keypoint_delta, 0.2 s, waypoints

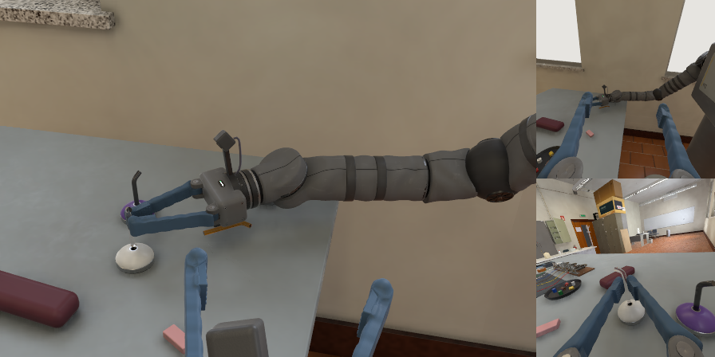R -195 558 721, -91 5 -41, -41 0 91, 6. L 16 320 334, 14 7 99, 99 8 -14, 124. Camera 634, 0 55 83, 100 -1 0

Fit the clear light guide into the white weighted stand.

R500503501502500496498500504
